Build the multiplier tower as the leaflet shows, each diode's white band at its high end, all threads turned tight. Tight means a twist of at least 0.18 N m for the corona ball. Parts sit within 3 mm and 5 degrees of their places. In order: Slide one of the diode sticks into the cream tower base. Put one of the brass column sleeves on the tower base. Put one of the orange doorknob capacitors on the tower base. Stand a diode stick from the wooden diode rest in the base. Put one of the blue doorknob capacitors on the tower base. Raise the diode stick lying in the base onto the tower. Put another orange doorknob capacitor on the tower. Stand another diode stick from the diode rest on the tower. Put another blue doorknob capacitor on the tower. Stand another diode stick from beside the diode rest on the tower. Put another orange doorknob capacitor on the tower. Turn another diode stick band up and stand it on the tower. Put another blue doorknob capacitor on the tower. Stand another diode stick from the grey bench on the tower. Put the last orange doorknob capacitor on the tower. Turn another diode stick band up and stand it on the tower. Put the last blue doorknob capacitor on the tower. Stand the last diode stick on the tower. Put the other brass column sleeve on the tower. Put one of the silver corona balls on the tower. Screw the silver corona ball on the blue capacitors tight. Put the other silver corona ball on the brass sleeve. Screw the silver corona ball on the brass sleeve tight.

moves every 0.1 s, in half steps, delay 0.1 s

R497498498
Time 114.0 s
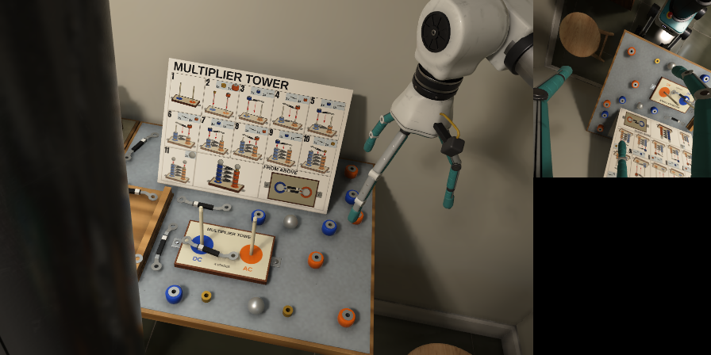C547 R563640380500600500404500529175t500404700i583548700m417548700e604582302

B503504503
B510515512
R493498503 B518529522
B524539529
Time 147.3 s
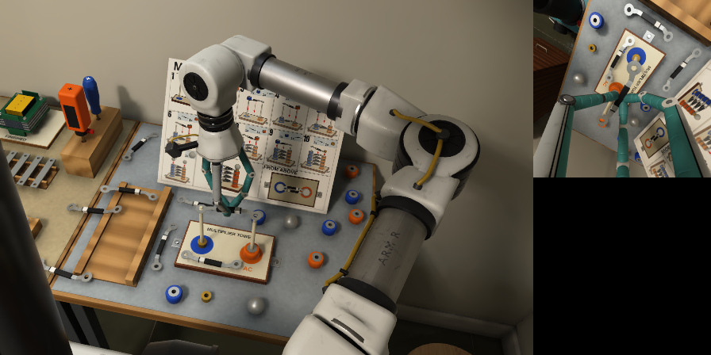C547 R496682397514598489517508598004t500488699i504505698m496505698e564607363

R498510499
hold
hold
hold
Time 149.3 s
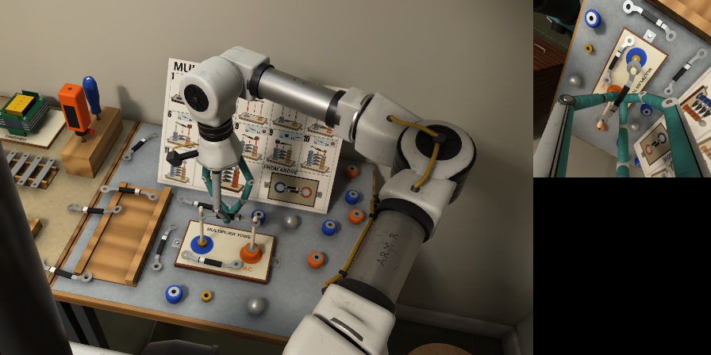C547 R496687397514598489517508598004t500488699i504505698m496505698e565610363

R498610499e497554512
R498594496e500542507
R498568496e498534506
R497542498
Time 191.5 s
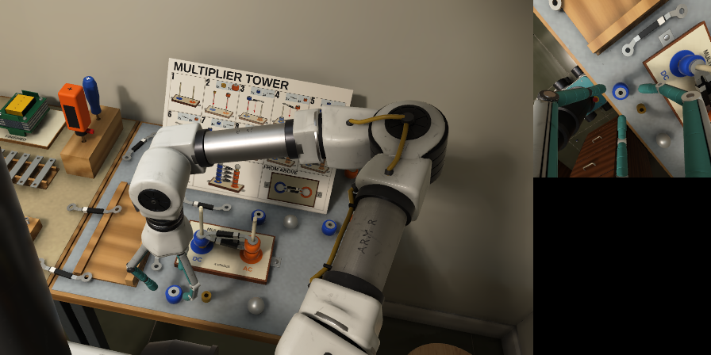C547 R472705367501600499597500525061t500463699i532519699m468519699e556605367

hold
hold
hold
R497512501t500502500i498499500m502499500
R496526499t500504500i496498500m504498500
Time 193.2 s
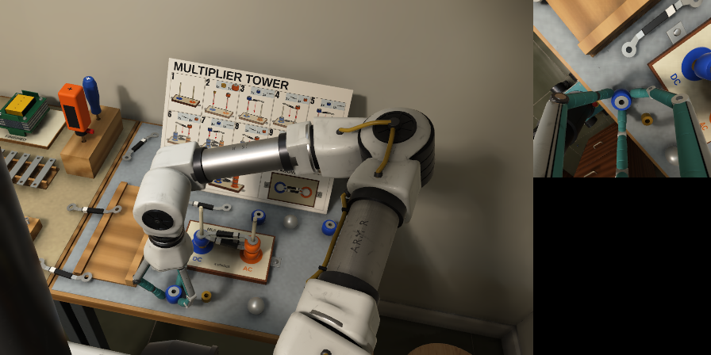C547 R472714366500600500597500523030t500478699i518511699m481511700e554610369

R498488499t500504499i495496498m507496498
R498474499t500508497i491494496m512493496
R499442504500508500500m510494497
R503404514500522500500i491495497
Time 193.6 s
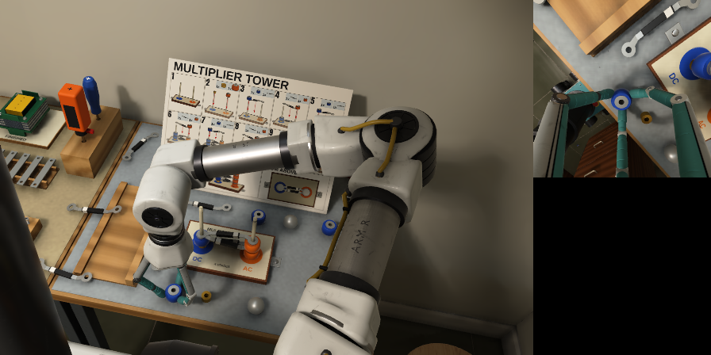C547 R472712367500600500597500523028t500479699i517510699m483510699e554609369

R510376531500540500500e530438463
R519362554500556500500t500508498i490494497m511493496e538430455
R528364580500568500500t500509498i489493497m512492496e536436454
R536374600500576500500t500510497i487493496m513491495e531446458
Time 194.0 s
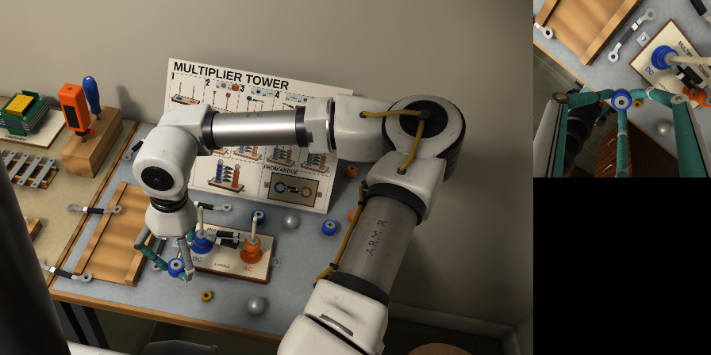C547 R474693373500600501600500501027t500479699i517510699m483510699e558600364

R541388610500574500500
R541400613500568500500
R533430593500552500500i488492496
R523470566501536498500
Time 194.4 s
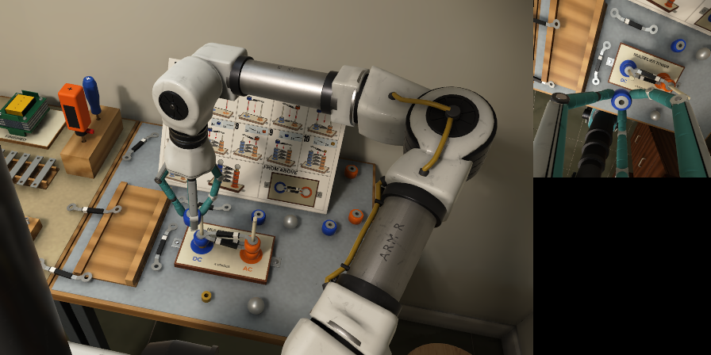C547 R480676390500600500593500462027t500480699i516510699m483510699e562592358

R513500538501520498500
R503510517501510498500
R499508504
hold
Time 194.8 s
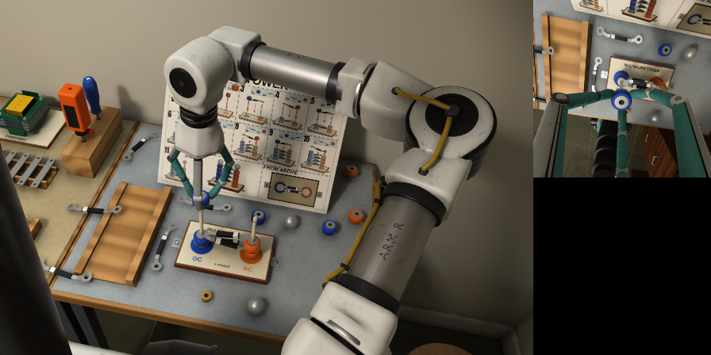C547 R483675397500600500587500451027t500480699i517510699m483510699e562592358

hold
hold
R498500499
R497504498
R497510498
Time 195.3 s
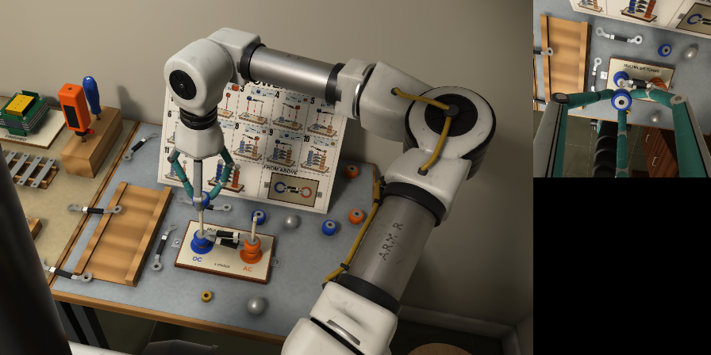C547 R483675397500600500587500451027t500480699i517510699m483510699e562592359

R497514498
R497520498
R497528498
R497542498
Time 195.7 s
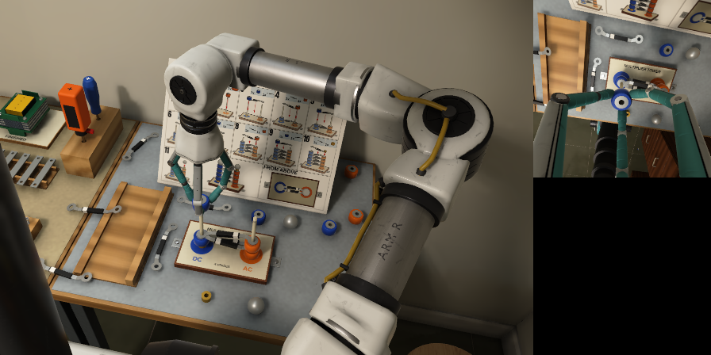C547 R483678397500600500587500451027t500480699i517510699m483510699e562593359

R498568499e501530513
R498590499e501536516
R499594497t500508498i490493497m511492497
R498580496t500507498i493494497m509494497
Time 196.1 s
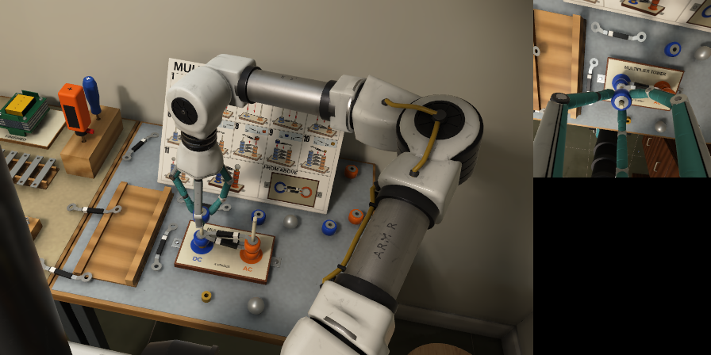C547 R483689397500600500587500451027t500480699i516510699m483510699e562597361

R497558498
R497538498
R498522499m508493497
hold
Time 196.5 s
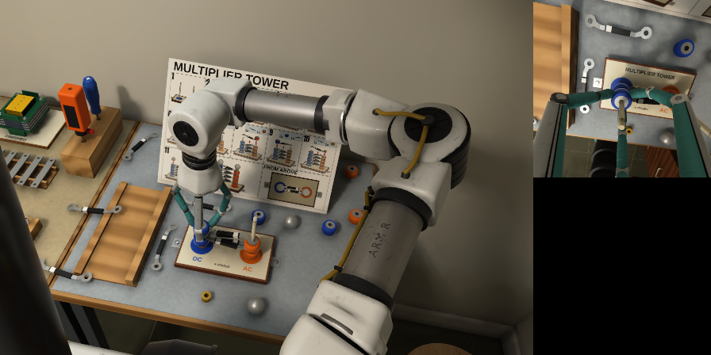C547 R483699397500600500587500451028t500479699i517510699m483510699e561602363

R498504499
hold
hold
R498500499t500505499i494496499m506495498
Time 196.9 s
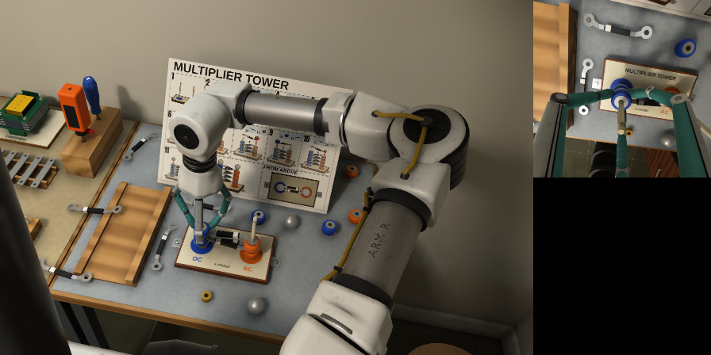C547 R483700397500600500587500451028t500479699i517510699m482510699e561603364

Rt500502499i498499499m502498499
Rt500499500i501500500m499500500
R497496498t500499500i501501500m499501500
R497484498t500498500i502501500m498501500
R497466498500502500500t500498500i502501500m498501500
R498430499500510500500t500495500i505502500m495503500
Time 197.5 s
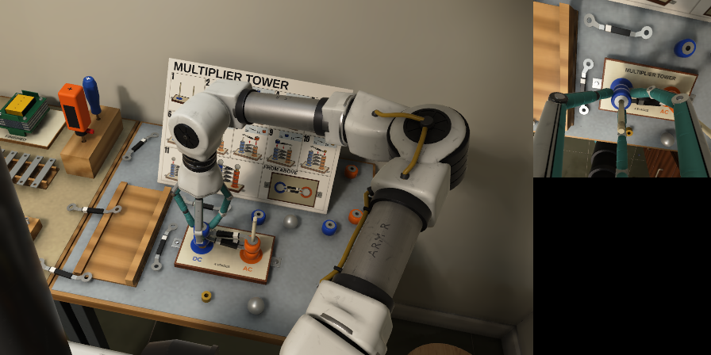C547 R483699397500600500587500451033t500476699i519511699m480511699e561603364

R497398498500518500500i504502500
R486368495500532500500i503502500e496432473
R469362489500544500500i502501500
R431398477500554500500
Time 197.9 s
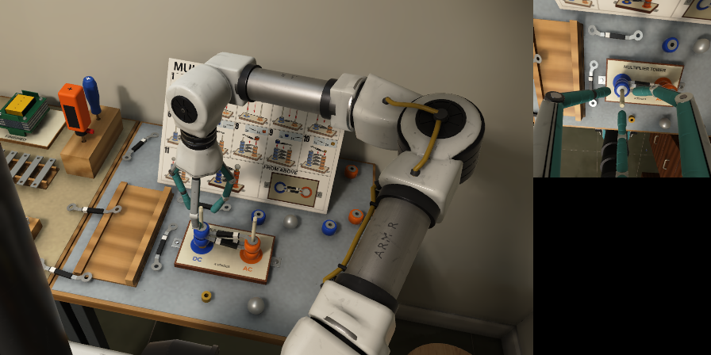C547 R482684397500600500581500441043t500472699i524513699m476514699e562596361

R394452467500562500500
R370510460500568500500
R363548460500572500500
R362568457499574502500e380498541
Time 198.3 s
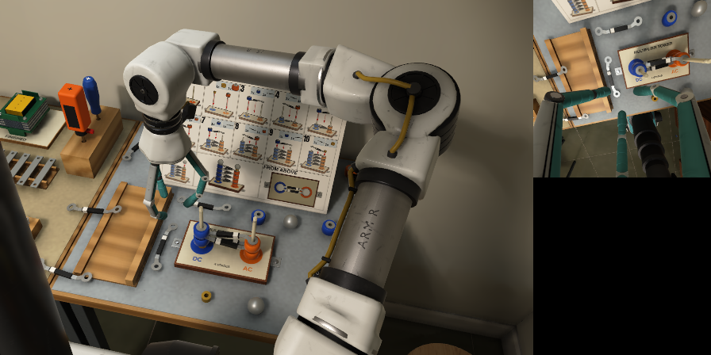C547 R466676392500600500556500417043t500472699i525514699m476514699e551587362

R364576458501574503500e376502536
R364580458501574503500e366508532
R364582458501574503500
R363582455501570503500
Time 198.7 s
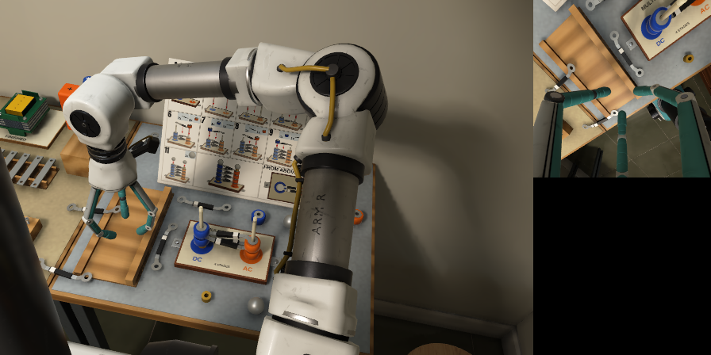C547 R444689386500600500519500402043t500472699i525514699m476514699e530587368

R363582455501564503500
R370576457501556503500
R381570462499546502500
R407554470499534502500
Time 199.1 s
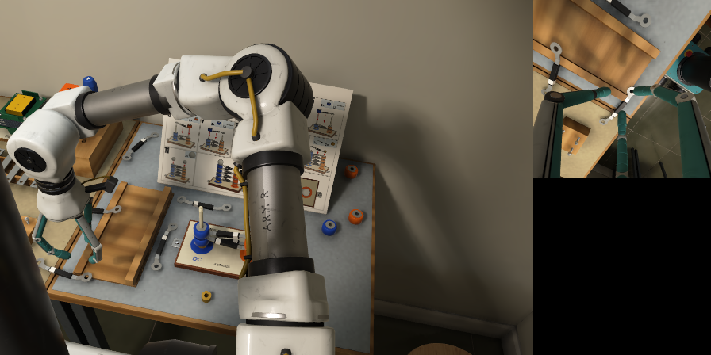C547 R423702379499600500484500401043t500472699i525514699m476514699e507591371

R433540478501522503500
R463522487502512501500
hold
R493502495
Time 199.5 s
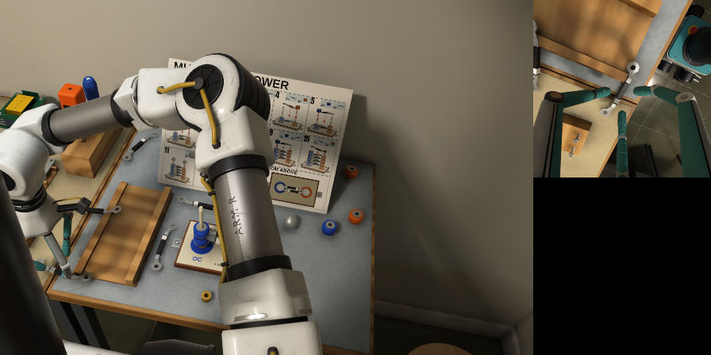C547 R413708376499600500472500404043t500472699i525514699m476514699e493595371

hold
hold
R498512499t500502500i498499500m502499500
R498524499500498500500t500504500i496498500m504498500
R498534499m504498500
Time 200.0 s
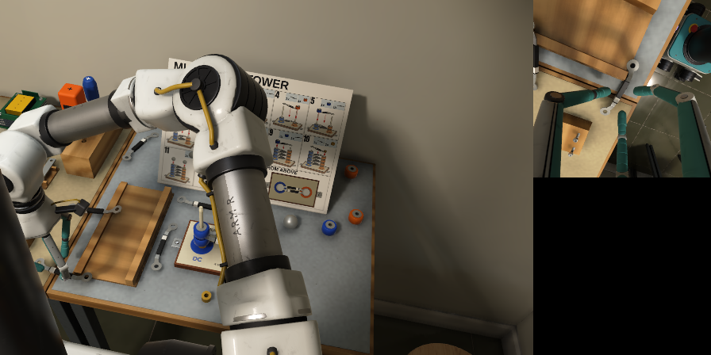C547 R412709376499600500471500404042t500472699i524514699m476514699e492596371

R499534497t500504500i496498500m504498500e498530511
R499528497t500504500i496498500m504498500e498536511
R499520497t500504500m504498500e505532513
Rt500504500i497498500m504498500e505524511
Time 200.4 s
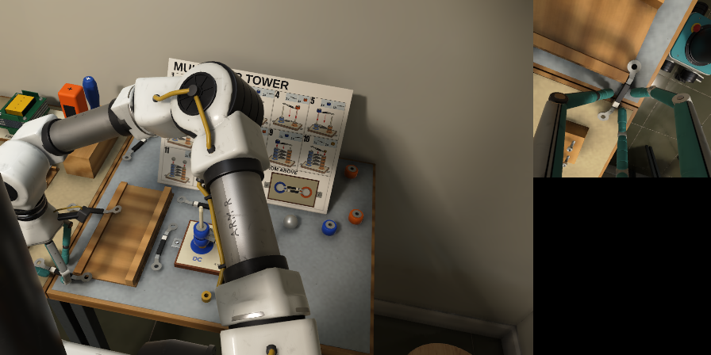C547 R412714376499600500472500404031t500478699i519511699m481511699e492600372

R500504500t500504500i497498500m504497500
Rt500504500i497498500m504497500
Rt500504500i497498500m504498500
Rt500504500i497498500m504498500
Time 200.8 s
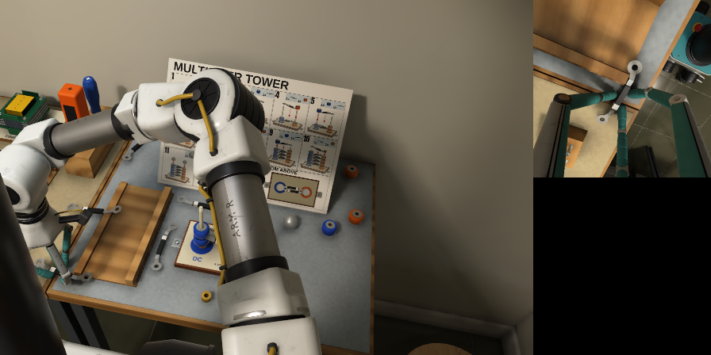C547 R412716376499600500472500404020t500484699i515508699m486508699e492602373

Rt500504500i497498500m504498500
Rt500499500i496498500m504497500
Rm500499500
Rt500499500i496498500
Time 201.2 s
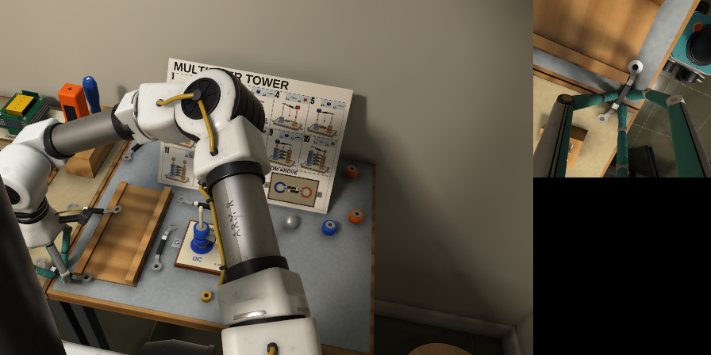C547 R412716376499600500472500404015t500485699i512507699m489507700e492602373

Ri496498500m499500500
Ri496497500
Ri496497500
Ri496497500
Ri496497500
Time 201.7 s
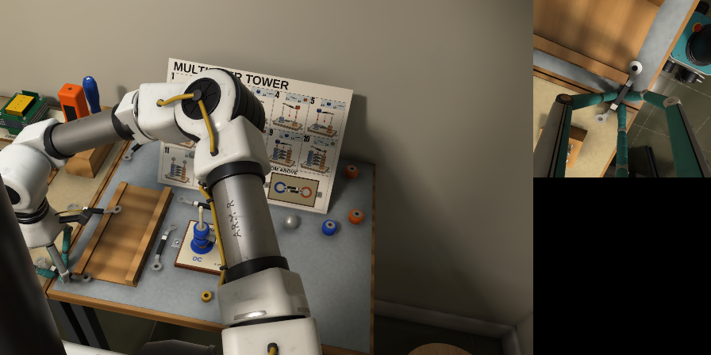C547 R412716376499600500472500404014t500484700i508506700m488507700e492602373

Ri495496500
R498500499t500503499i497497499m503498499
R500488500t500509497i491494495m511494496
R507470500t500515495i484489492m517490493
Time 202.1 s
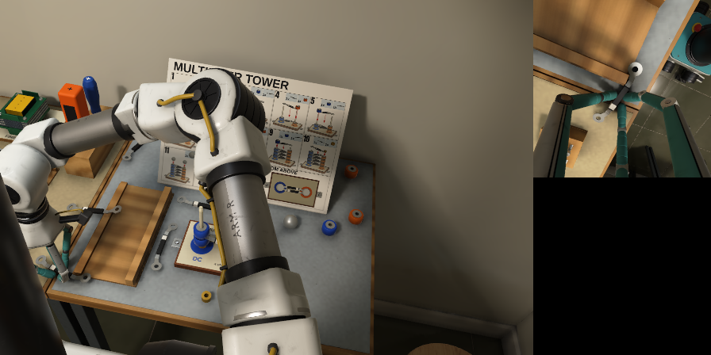C547 R412715376499600500472500404012t500484700i506505700m489506700e492602373

R537446506502498501500t500517494i482487490m517490492
R573430511
R611424518502496504500
R635422522503494507500
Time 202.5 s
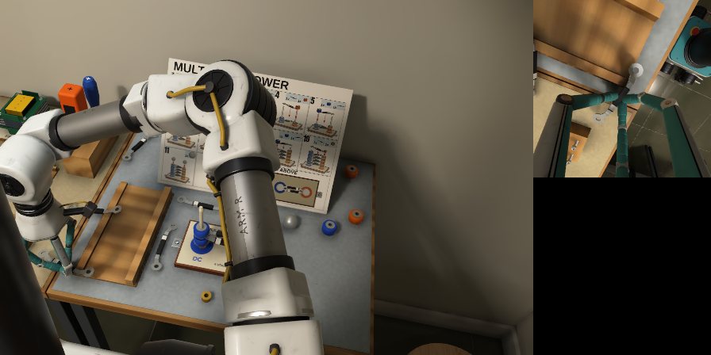C547 R417709377499600501473500404004t500486699i503504698m494504698e498598373

R650424522503490507500i484486492
R656424524504490508500
R657426525504490508500
R657426525504490508500
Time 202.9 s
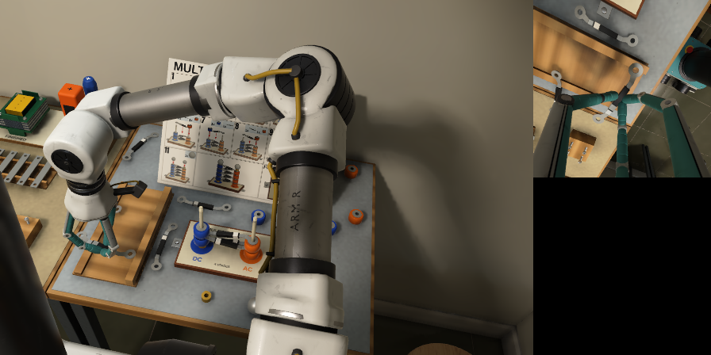C547 R439697381494600503477501403004t500486699i503504698m494504698e525589371

R656428524504488508500e678486428
R656428524504488508500e671496416
R653428524505490506500
R653428524505492506500t500516494i485485491m515490493
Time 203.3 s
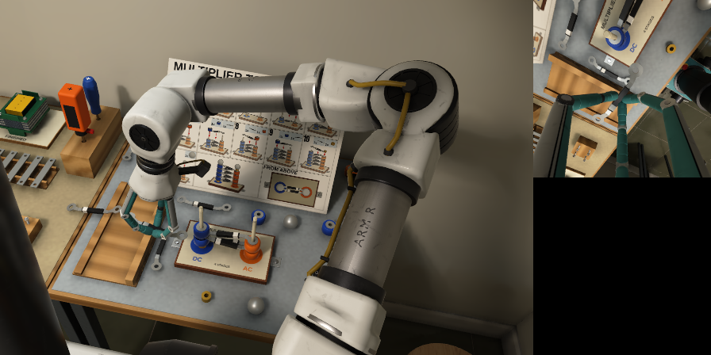C547 R464686385489599505483503402004t500486699i503504698m494504698e554586360

R646434524504492505500
R633448521502494504500
R596476515502494501500
R559502509502496501500
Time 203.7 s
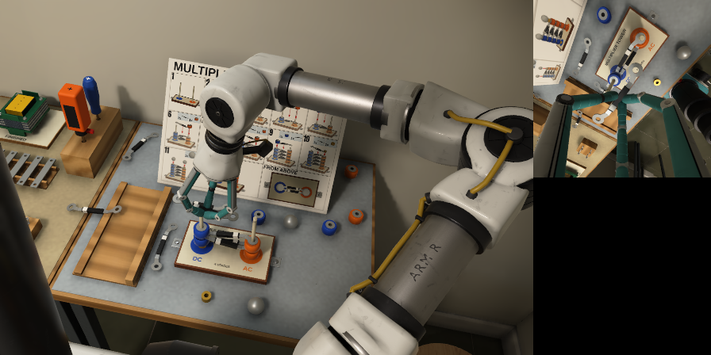C547 R488675390484599507487505401004t500486699i503504698m494504698e577589345

R527514504
R509514501
R500508500501500498500
R498502499i486484491m514490493
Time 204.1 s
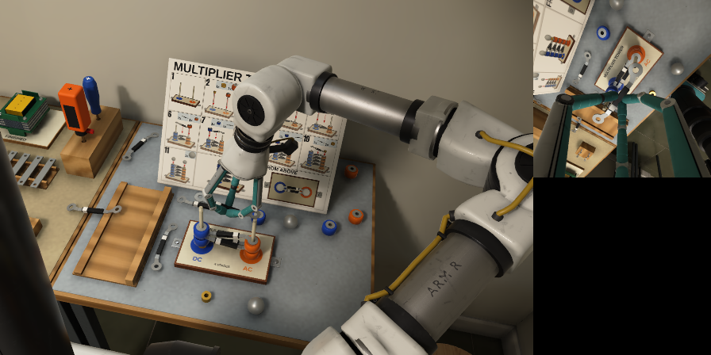C547 R496676391483598507488505401004t500486699i503504698m494504698e583593340

hold
hold
R498500499498496496500
R498504499496492495500
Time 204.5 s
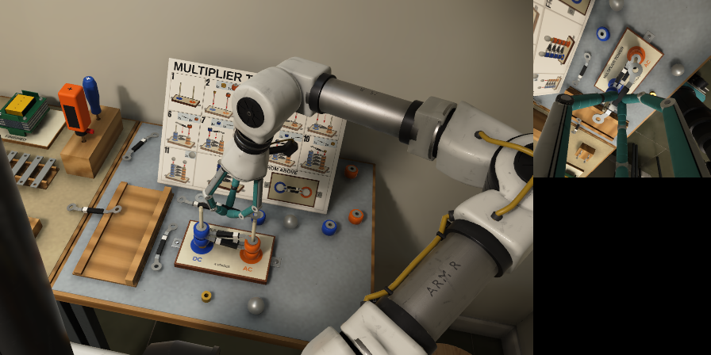C547 R496676391484598508488506401004t500486699i503504698m494503697e583593340

R498508499
R498510499
R499510497
R498512499500498500500
